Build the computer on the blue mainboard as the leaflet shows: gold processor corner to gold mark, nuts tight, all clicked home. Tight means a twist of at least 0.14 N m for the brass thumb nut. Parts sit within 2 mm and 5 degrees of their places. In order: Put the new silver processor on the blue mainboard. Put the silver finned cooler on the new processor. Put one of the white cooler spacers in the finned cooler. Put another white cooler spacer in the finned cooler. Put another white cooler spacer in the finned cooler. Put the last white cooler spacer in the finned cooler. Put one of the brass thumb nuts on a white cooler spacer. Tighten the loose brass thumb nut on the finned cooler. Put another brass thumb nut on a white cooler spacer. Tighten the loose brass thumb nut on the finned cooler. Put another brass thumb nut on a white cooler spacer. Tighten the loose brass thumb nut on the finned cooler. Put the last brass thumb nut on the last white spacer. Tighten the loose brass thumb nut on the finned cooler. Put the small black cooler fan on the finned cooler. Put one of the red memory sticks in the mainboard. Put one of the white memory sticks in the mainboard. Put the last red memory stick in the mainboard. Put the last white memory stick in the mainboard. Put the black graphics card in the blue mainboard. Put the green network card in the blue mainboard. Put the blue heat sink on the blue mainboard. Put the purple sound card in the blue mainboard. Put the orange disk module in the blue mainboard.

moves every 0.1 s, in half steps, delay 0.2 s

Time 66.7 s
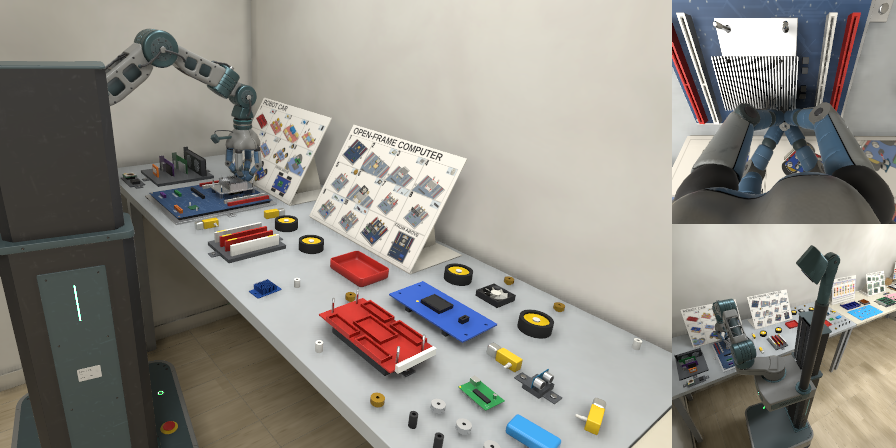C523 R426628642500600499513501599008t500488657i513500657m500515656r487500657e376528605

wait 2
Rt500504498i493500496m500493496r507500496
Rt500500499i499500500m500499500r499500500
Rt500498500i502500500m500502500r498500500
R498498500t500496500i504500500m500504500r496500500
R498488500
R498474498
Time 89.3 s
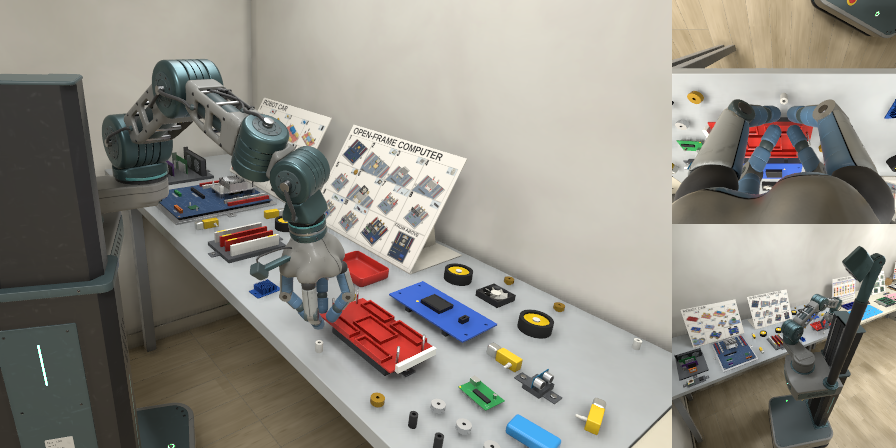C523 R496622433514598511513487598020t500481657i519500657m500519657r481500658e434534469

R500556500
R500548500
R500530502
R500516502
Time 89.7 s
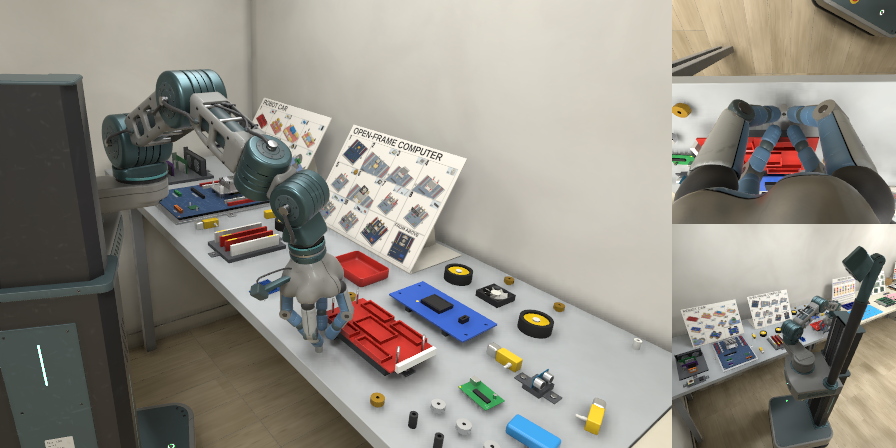C523 R496633433514598511513487598020t500481657i519500657m500519657r481500658e437540467

R500508500
hold
hold
Rt500505500i495500500m500496500r506500500
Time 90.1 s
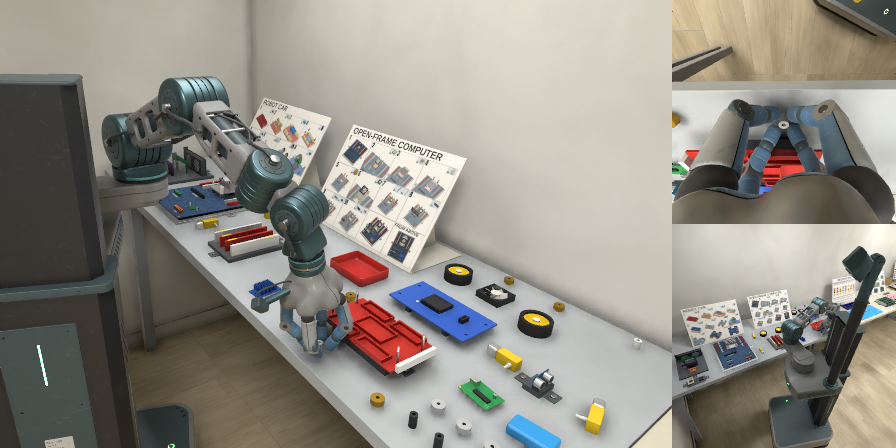C523 R496636433514598511513487598019t500481657i519500657m500519657r481500658e437541467

hold
Rt500505500m500495500
Rt500505500i495500500m500495500r506500499
Rt500501500i501500500m500498500r501500499
Rt500503498i494500497m500495497r507500496
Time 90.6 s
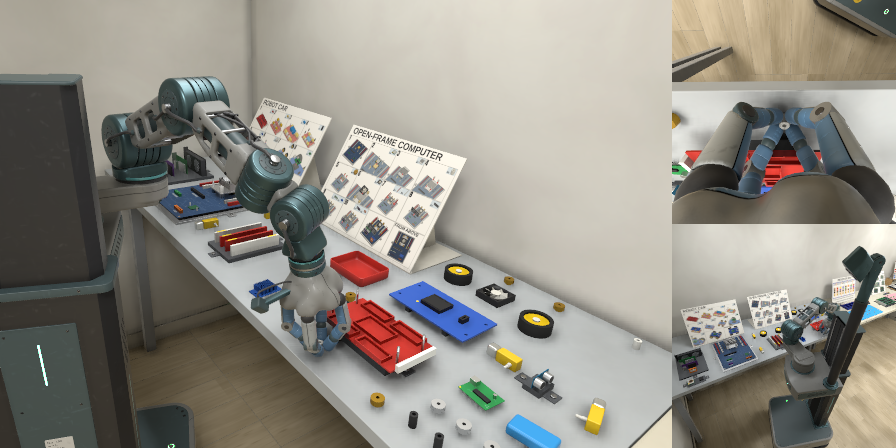C523 R496636433514598511513487598012t500485658i515500658m500516658r485500658e437541467

Rt500507496i488500494m500489494r513500493
Rt500510494i484500491m500485491r517500491
R500498500m500486492
R500488500
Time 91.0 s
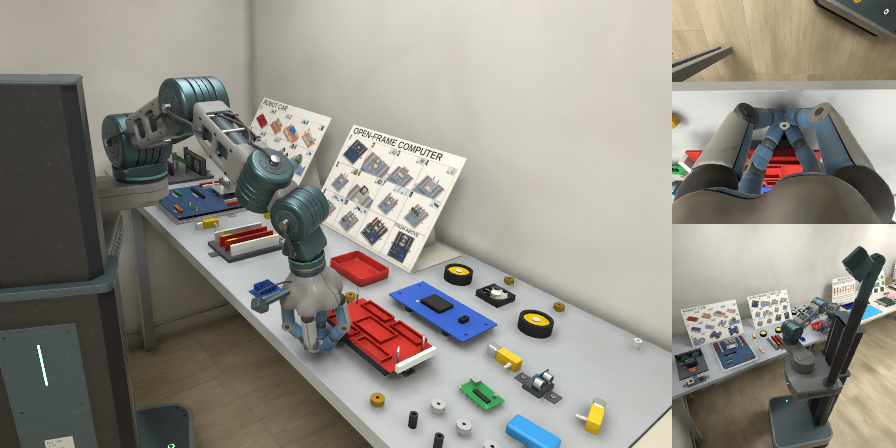C523 R496637433514598511513487598009t500487657i514500657m500514657r486500657e437541467

R500474500r515500492
R498452500
R497436505500498500500
R493440521500494500500
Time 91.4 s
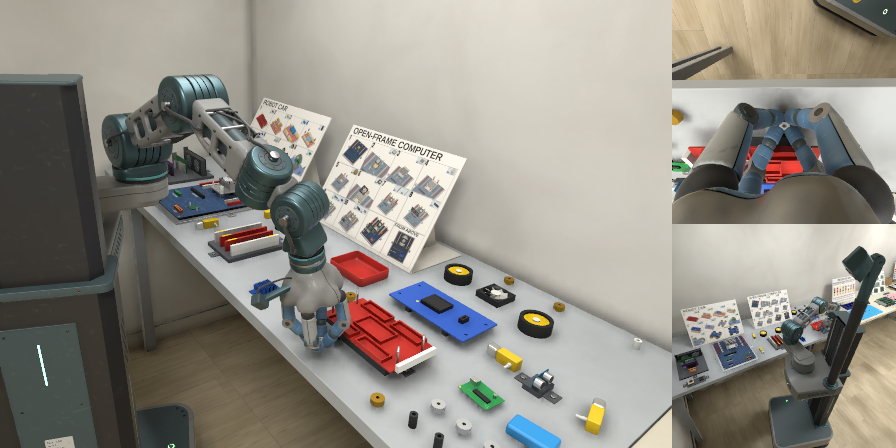C523 R496633433514598511513487598008t500487657i514500657m500514657r487500657e436538468

R488454542500490500500
R480474570498484502500
R471488591498480502500
R468494608498476502500
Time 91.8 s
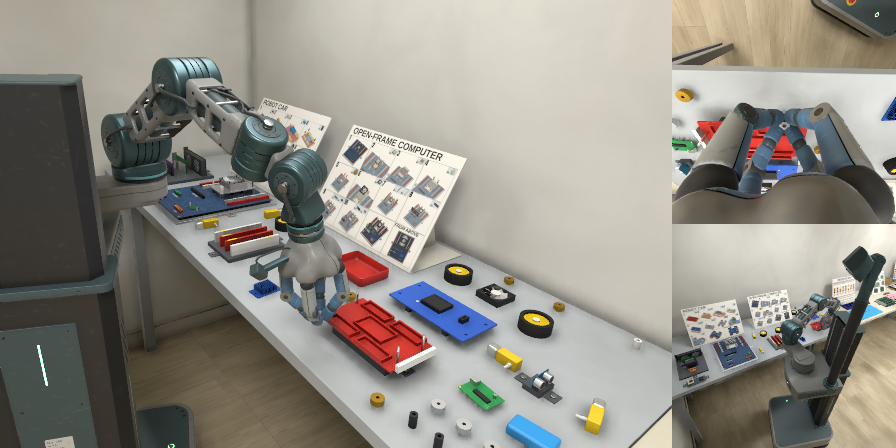C523 R494621440514598511508488599008t500487657i514500657m500514657r487500657e432531476

R465496615496474503500
R465496615496474503500
R463496615498474502500
R465496615498474502500
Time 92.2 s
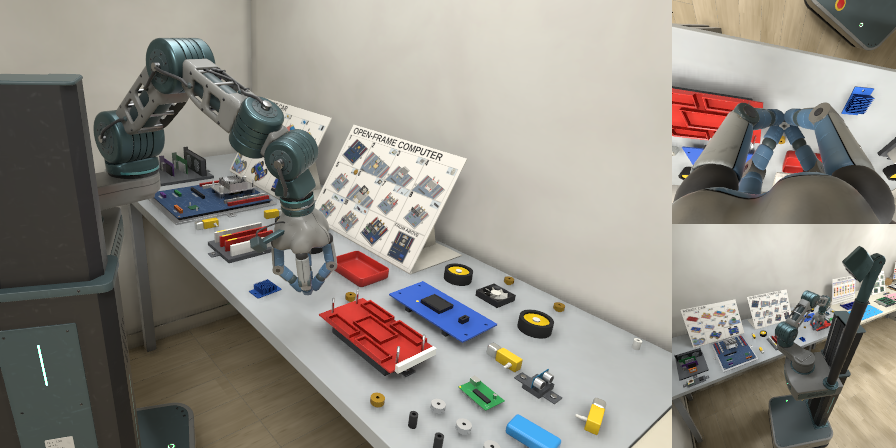C523 R487620463511599511490490599008t500487657i514500657m500514657r487500657e424524492

R465498615498472502500
R465498617498472502500
R463496615500474502500
R463496615500474502500
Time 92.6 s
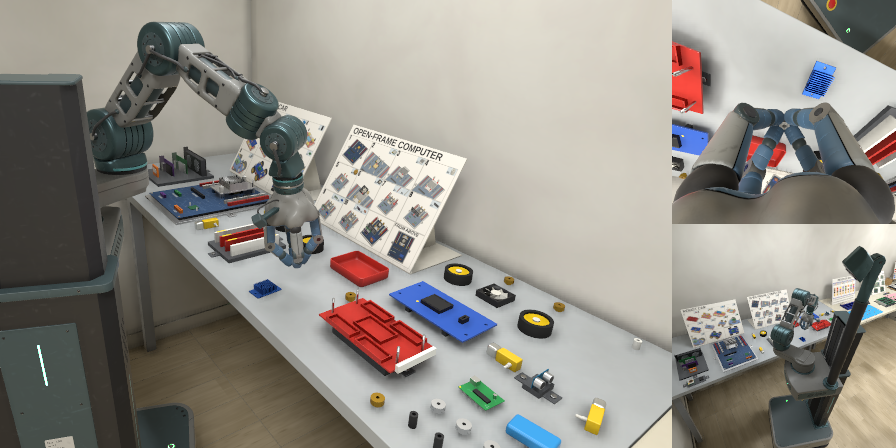C523 R480620485509599511473491596008t500487657i514500657m500514657r487500657e418520503

R465496615500474502500
R465496617500474502500e467494552
R465496617500472502500e467498552
R465496615500472502500
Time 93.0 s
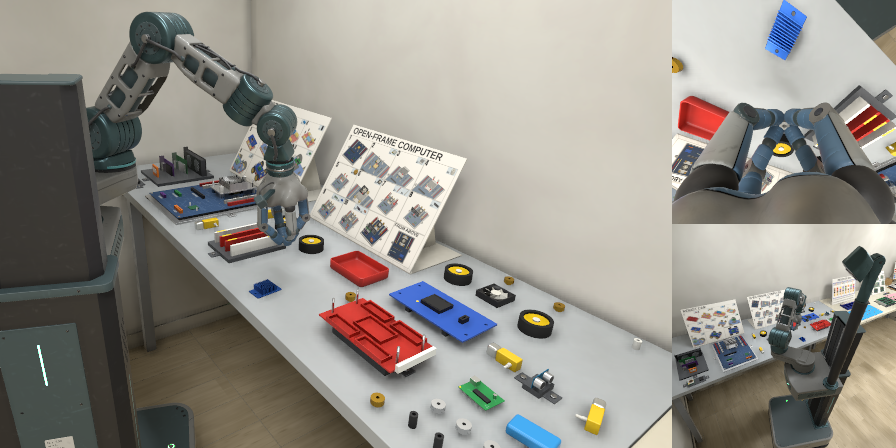C523 R472619513505599512453492588008t500487657i514500657m500514657r487500657e408516518

R465496615500474502500
R465498615500474502500
R463496617500474502500
R463496615502474502500
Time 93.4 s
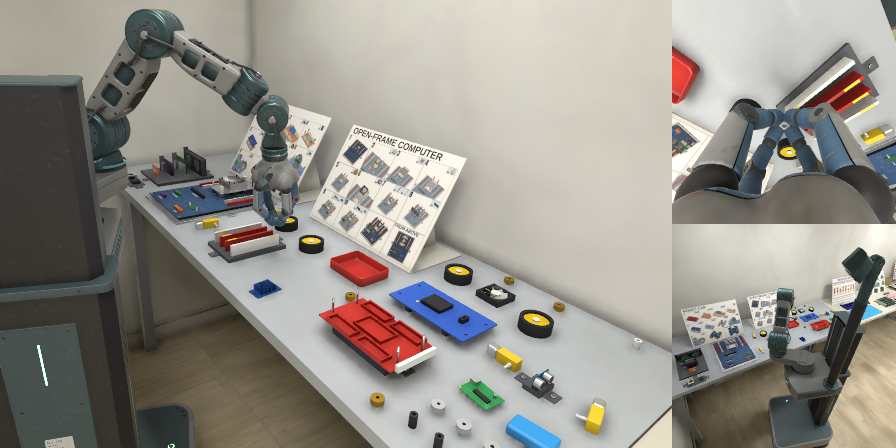C523 R464618538501599513436491577008t500487657i514500657m500514657r487500657e402515529

R465496615502474502500
R465496615502472502500
R465498617502472502500
R465498615502474500500
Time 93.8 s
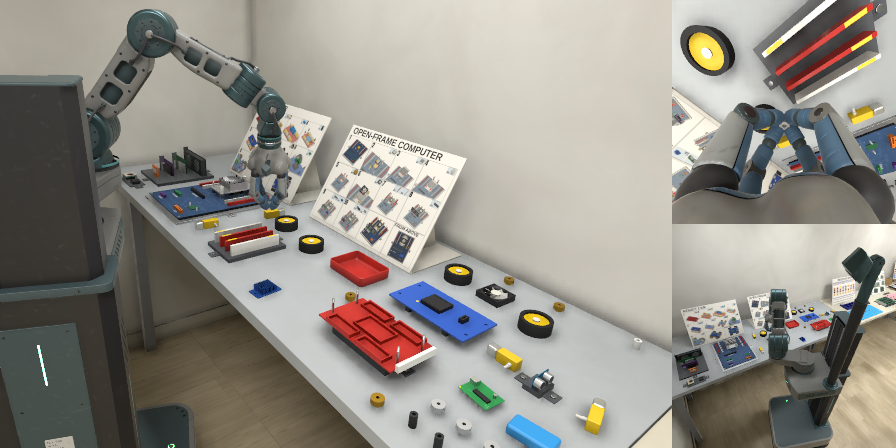C523 R456617563498599513423490562008t500487657i514500657m500514657r487500657e398516538

R465496615502474500500
R465496615504474501500
R465496615504474501500
R465498615504474499500
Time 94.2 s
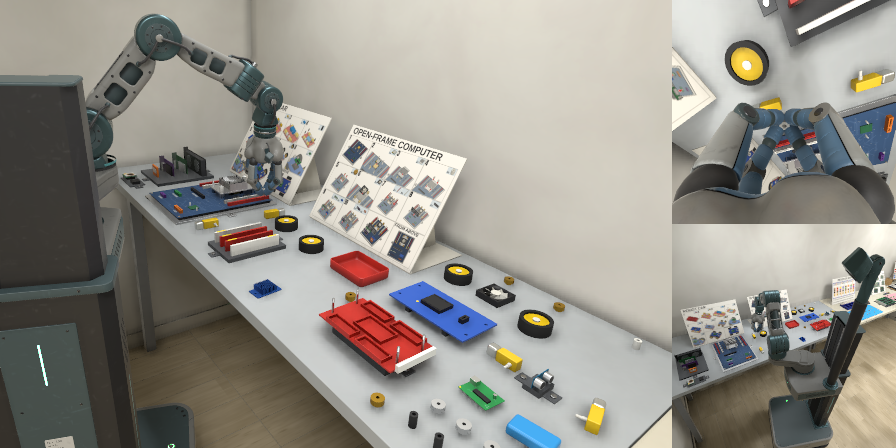C523 R449616588494599513412489545008t500487657i514500657m500514657r487500657e398519549

R465498615504474499500
R466498610504476501500e506538554
R469496600504476501500
R472498581504480499500
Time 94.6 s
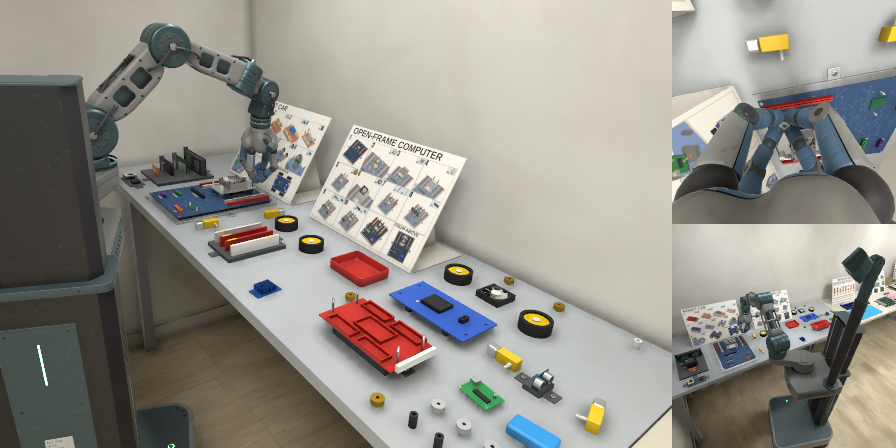C523 R441616613491599513405488527008t500487657i514500657m500514657r487500657e399526560

R483500559504486499500
R492498538504492501500
R495498521502496502500
hold
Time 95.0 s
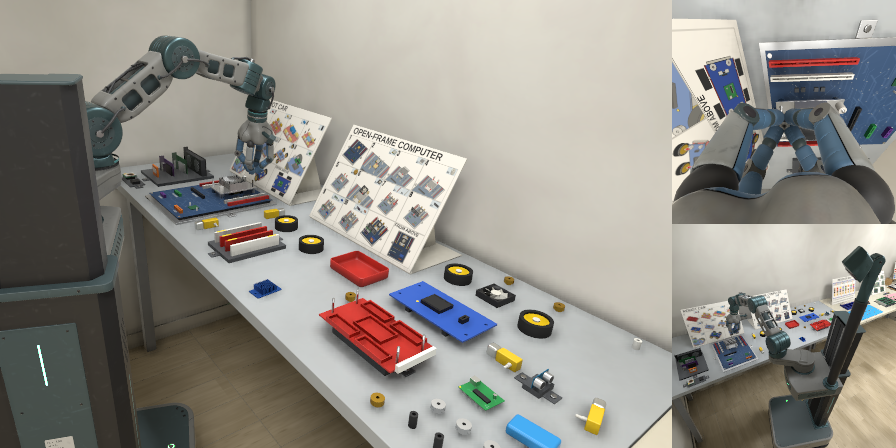C523 R436616629489598514402487514008t500487657i514500657m500514657r487500657e400532567

R500500502
R500500500
hold
hold
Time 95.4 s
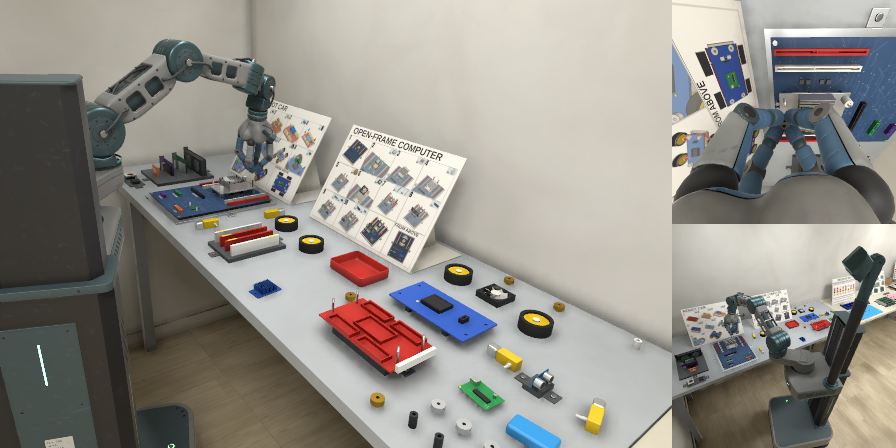C523 R436615631489598514402487513008t500487657i514500657m500514657r487500657e401532568

R500504500497500496500t500508496i485499491m501487493r515499492
R500510500495500495500
R498516500493500493500
R498518500493500493500
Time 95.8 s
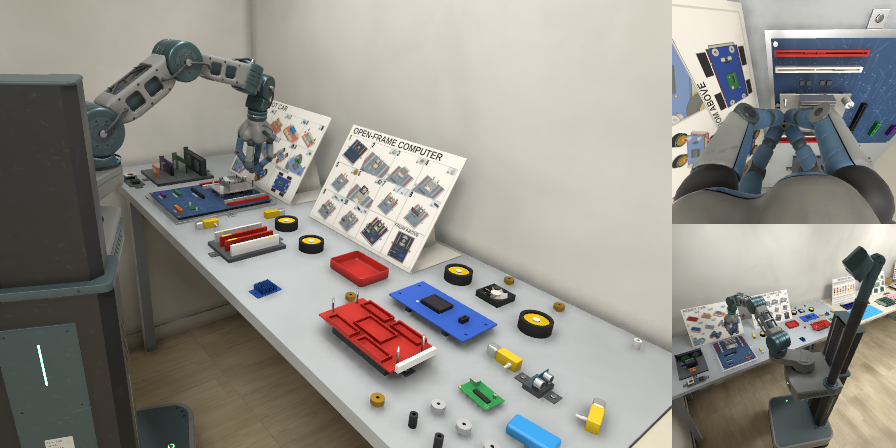C523 R436616631490599513401489513008t500487657i514500657m500514657r487500657e400533569

R498516500
R500512500498500498500
R502508500
hold
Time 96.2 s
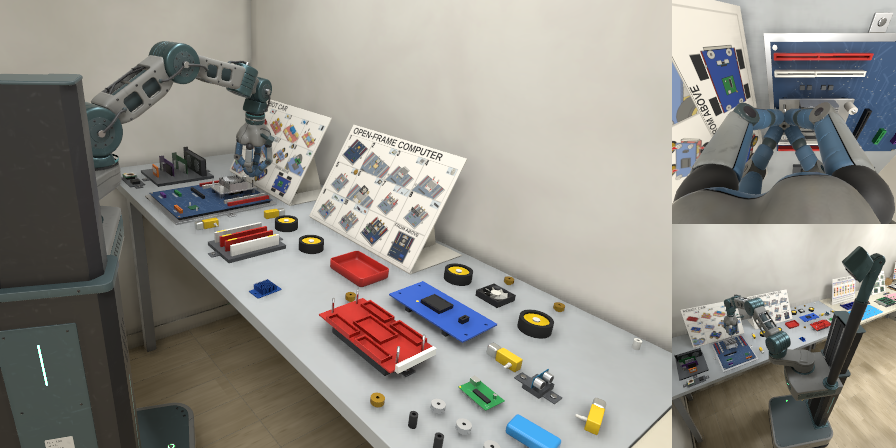C523 R436620631493599509401492513008t500487657i514500657m500514657r487500657e398534570

hold
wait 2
R498502498
R498506498
R500506500
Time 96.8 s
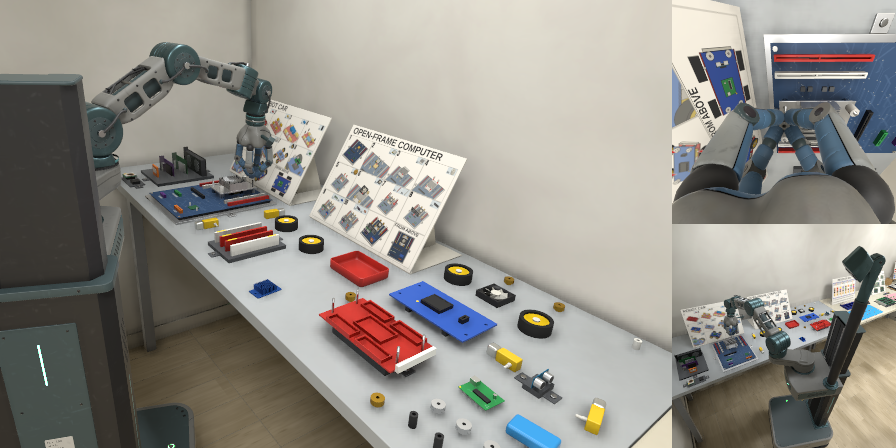C523 R436620631493599509401492513008t500487657i514500657m500514657r487500657e398534571

R500506500
R500504500
Ri485499492m501487493r514499493
R500504500i485499492m501487493r514499493
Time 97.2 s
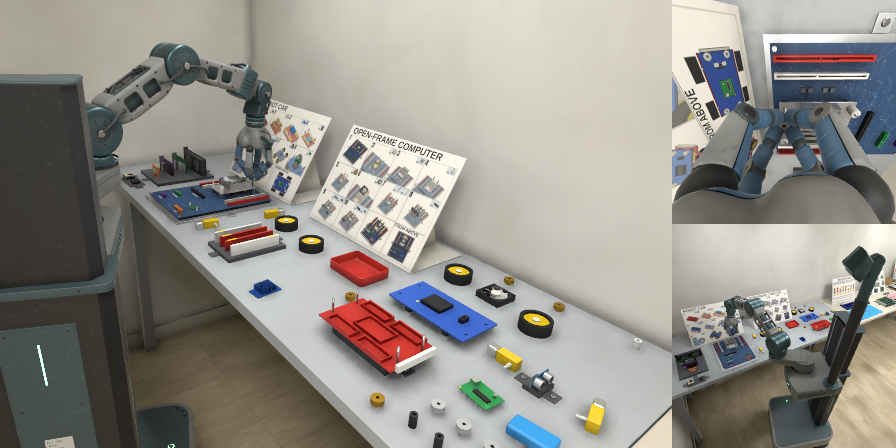C523 R436622631493599509401492513008t500487657i514500657m500514657r487500657e398535571

R500508500i485499492m501487493r514499493
R500512500i485499492m501487493r515499492
R500516500
R500518500
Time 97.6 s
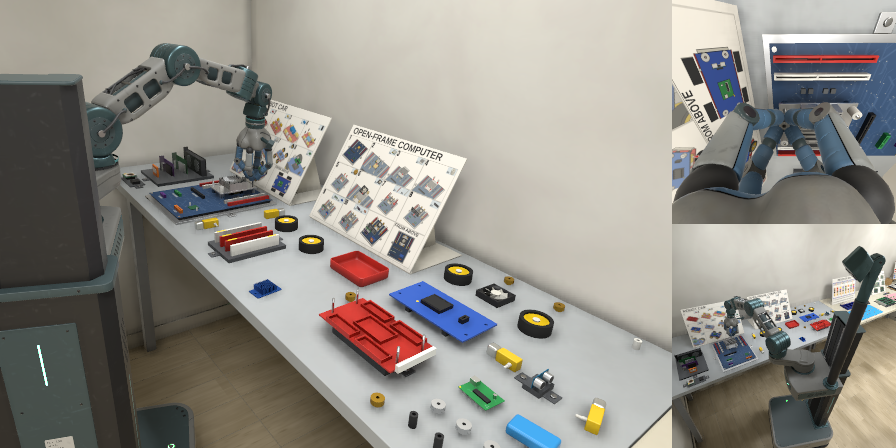C523 R436623631493599509401492513008t500487657i514500657m500514657r487500657e398535571

R500518500i485499491m501487492r515499492
R500514500i485499491m501487492r515499492
R500510500i485499492m501487493r515499492
R500506500i485499492m501487493r515499492
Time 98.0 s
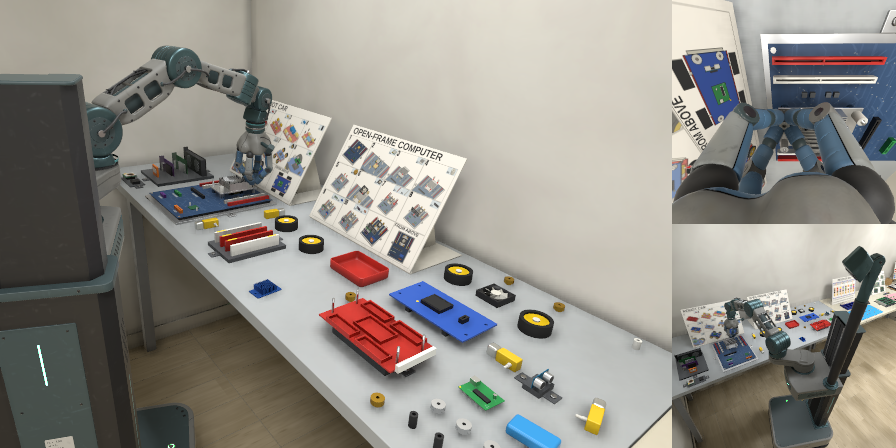C523 R436626631493599509401492513008t500487657i514500657m500514657r487500657e398537572

Ri485499492m501487493r515499492
Ri485499492m501487493r515499492
Ri485499491m501487493r515499492
Ri485499491m501487493r515499492
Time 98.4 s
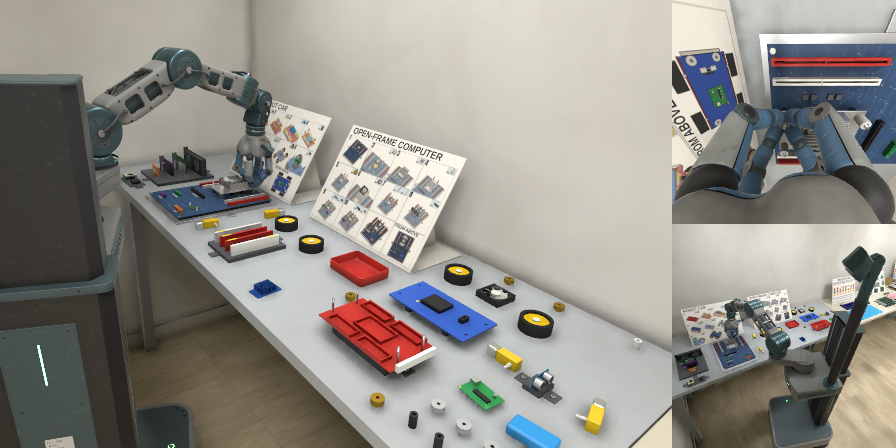C523 R436628631493599509401492513008t500487657i514500657m500514656r487500657e399537572

Ri485499492m501487493r515499492
Ri485499492m501487493r515499492
Ri485499492m501487493r515499492
Rt500506497i488499494m501490495r511499494
Rt500502499i496500498m500497498r504500498
Rt500499500i501500500m500501500r499500500
Rt500497500i503500500m500503500r497500500
R500498500t500497500i503500500m500503500r497500500
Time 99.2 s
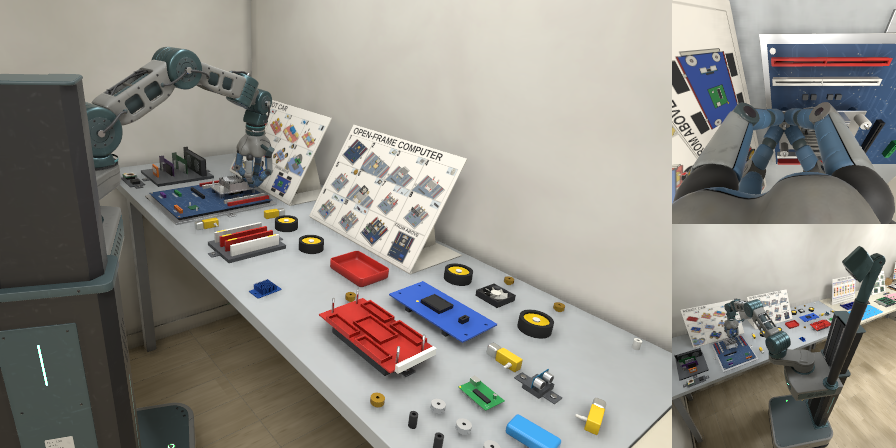C523 R436628631493599509401492513009t500487657i514500657m500515657r486500658e399537572

R500488500
R500474500t500498500m500501500r497500500
R498452500t500498500i501500500
R496436501i501500501m500501501r498500500
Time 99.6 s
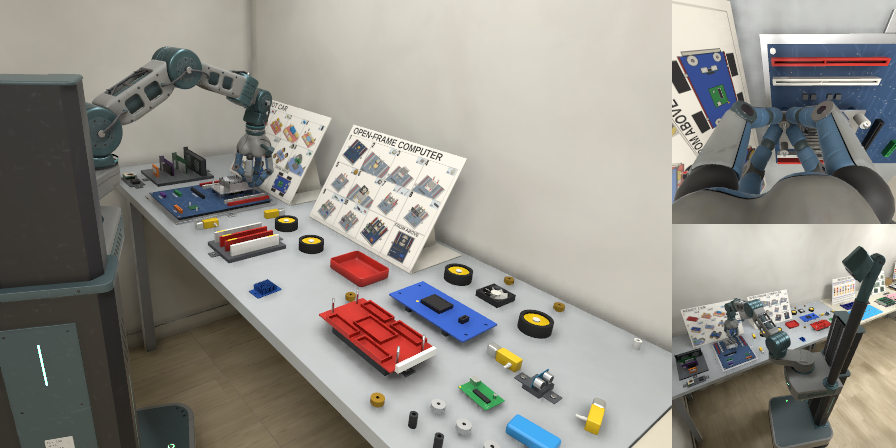C523 R436627631493599509401492513015t500484657i517500657m500518657r484500658e398537572

R484440504498502500500t500498501
R472456512498506498500i501500501
R445480525496510499500i501500500
R422498532496514499500
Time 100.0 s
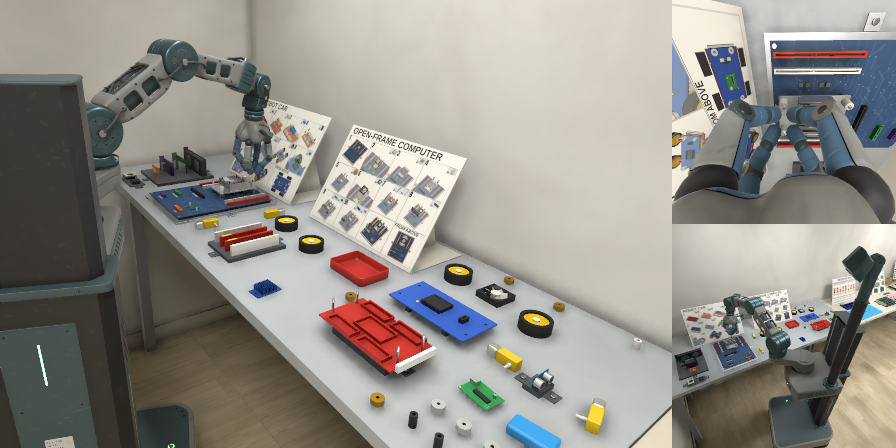C523 R434615631494599509401492514018t500482657i518500658m500519657r481500658e397532570

R403510541494516499500
R392514547493518497500
R388516549493520497500
R388516547495520497500
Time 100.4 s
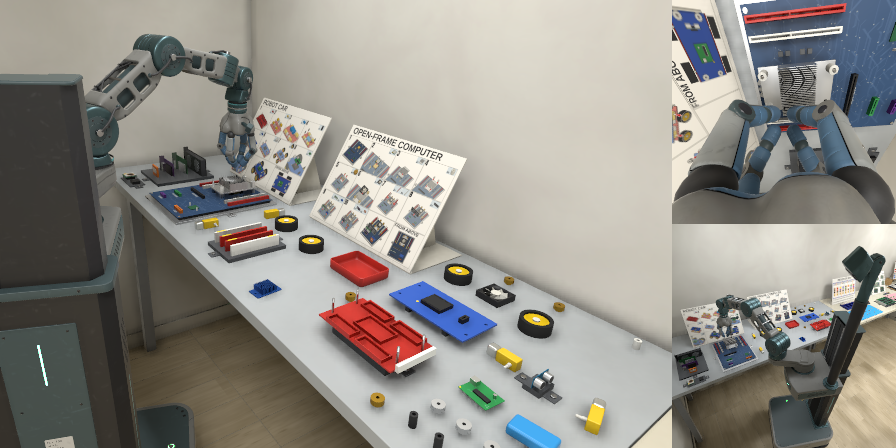C523 R416614639496600505404494526019t500481658i519500658m500519658r481500658e383531576

R394514545495520497500e434526530
R401512541495518497500
R418512535495514497500
R443510525498510498500
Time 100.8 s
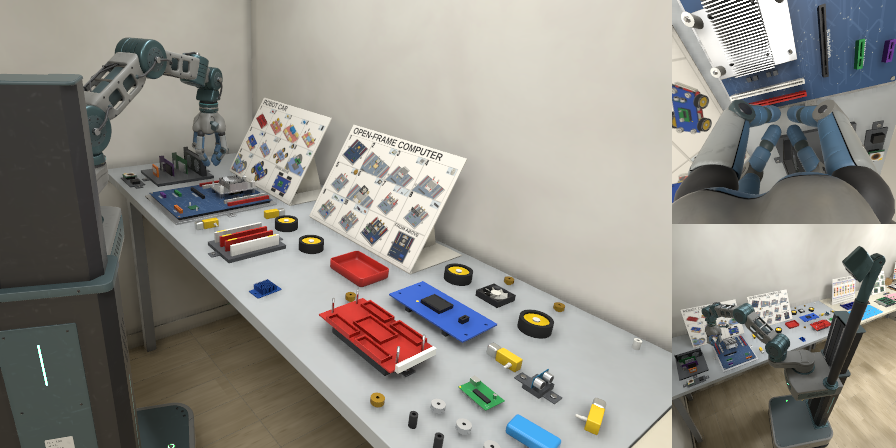C523 R393617649499600502408498540019t500481658i519500658m500519658r481500658e369536582

R466506515500506500500
R479502509500504500500
hold
hold
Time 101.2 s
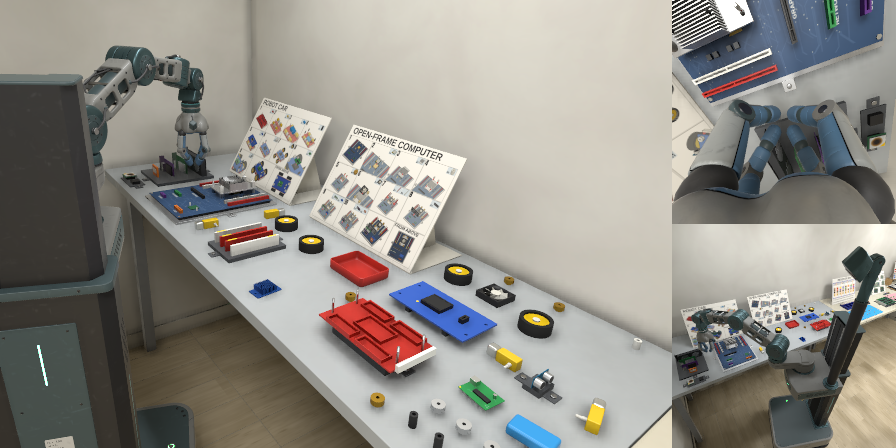C523 R382619654500600500411500546019t500481658i519500658m500519658r481500658e365539585

R500500500
hold
R502500500 B499500501
B495500503
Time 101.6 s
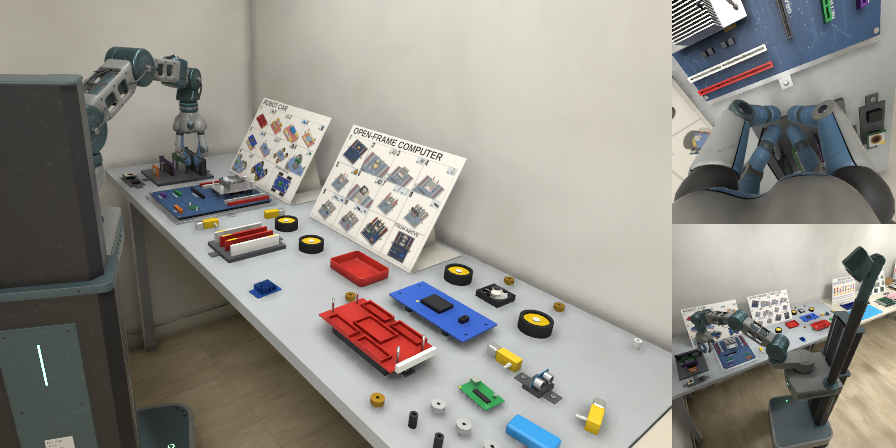C523 R381619654500600500412500547019t500481658i519500658m500519658r481500658e364539586

B488500506
R500498498 B479500509
B471500512
B463500514
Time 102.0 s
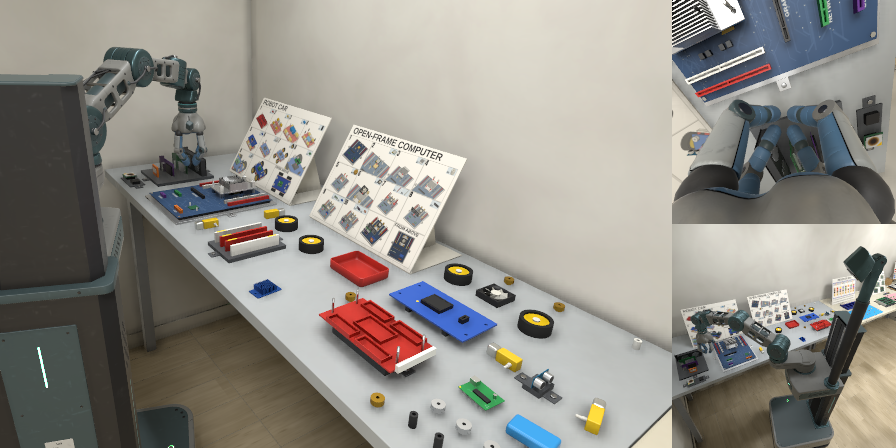C523 R379619651500600500411500545019t500481658i519500658m500519658r481500658e364539580

B456499518
B449499522
R498498498 B443499524
B439499526
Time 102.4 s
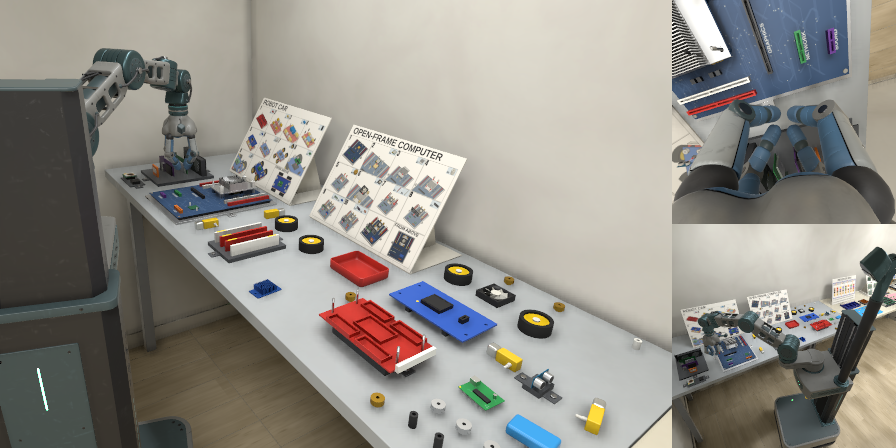C523 R375619635500600500408500540019t500481658i519500658m500519658r481500658e363539562

B436498529
R498500500 B433498531
B432498530
B432498530
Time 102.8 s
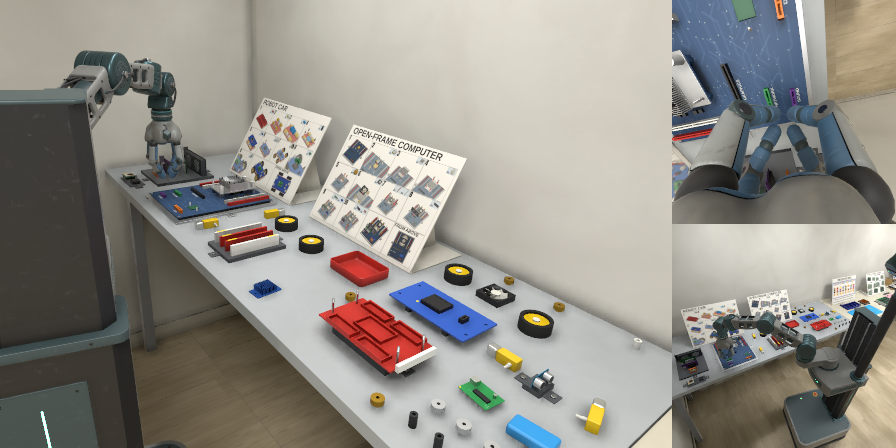C523 R370619609500600500405500532019t500481658i519500658m500519658r481500658e365539535

B433498530
B435498529
B438498528
B442499526
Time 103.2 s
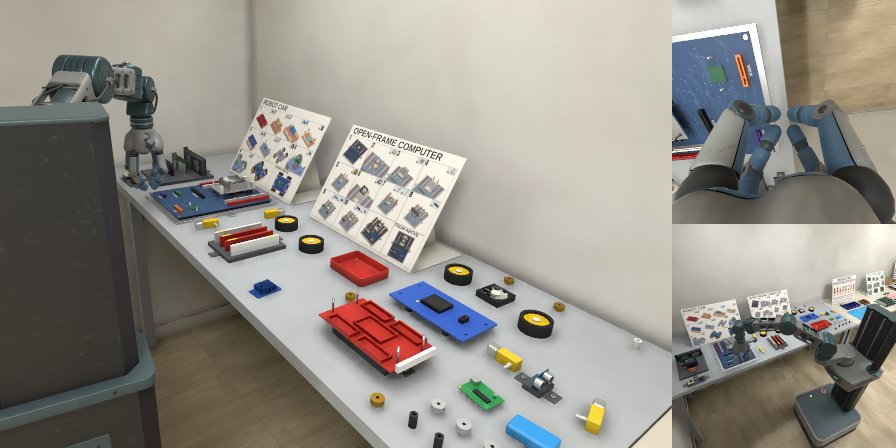C523 R367619580500600500403500523019t500481658i519500658m500519658r481500658e369539506

B447499522
B454499520
B461499518
R500502502 B469499514
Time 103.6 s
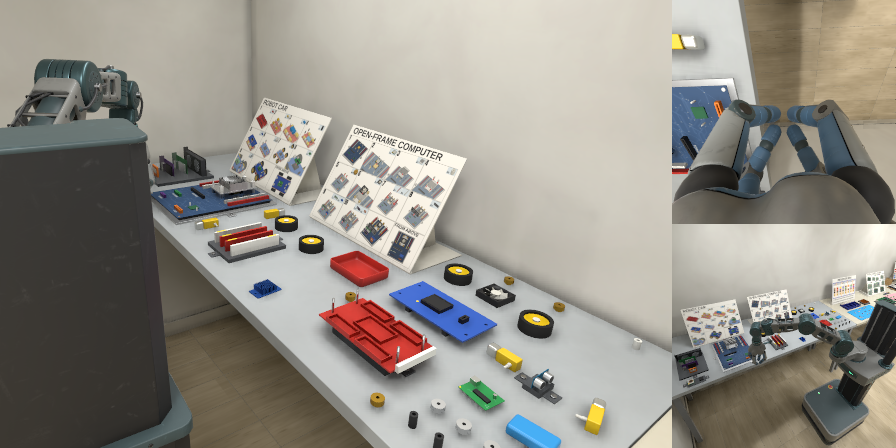C523 R367619557500600500401500516019t500481658i519500658m500519658r481500658e374539484

B477500510
B485500505
hold
B499500500
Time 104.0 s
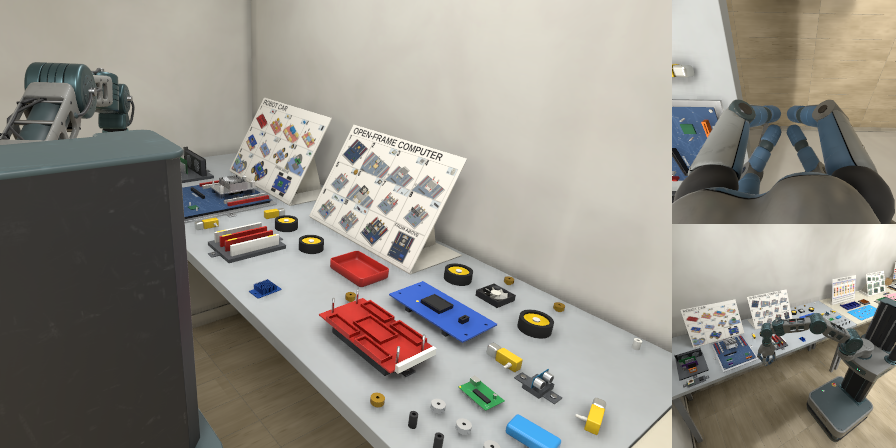C523 R367619545500600500401500512019t500481658i519500658m500519658r481500658e377539475

B500500495
B500500487
B500500479
R502500502 B501500472
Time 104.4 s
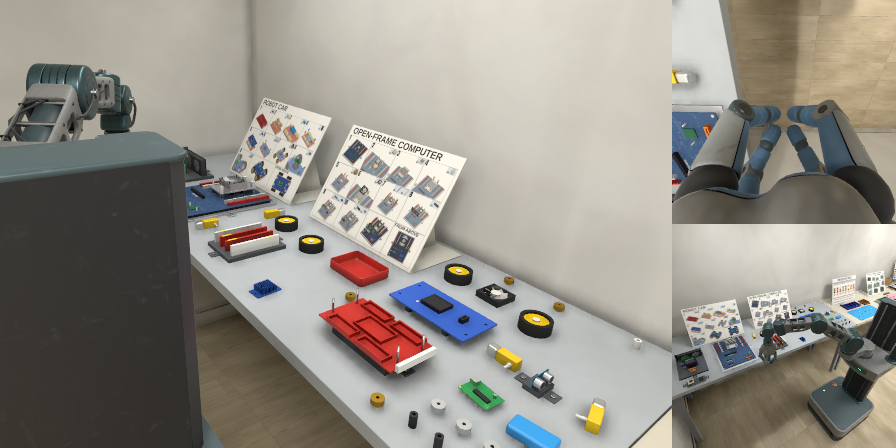C523 R369619545500600500401500512019t500481658i519500658m500519658r481500658e378539474

B501500467
B500500461
B500500455
R502500500 B500500450
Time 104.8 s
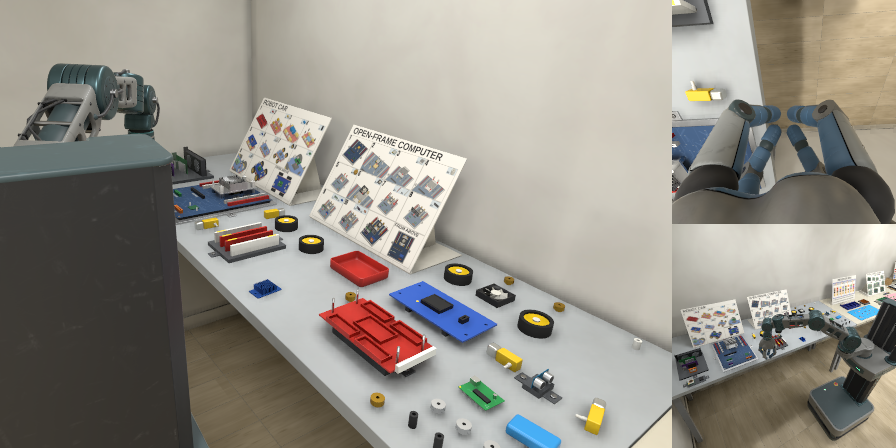C523 R384619548500600500402500521019t500481658i519500658m500519658r481500658e387539477

B500500445
R502500500 B500500440
B500500436
B500500432
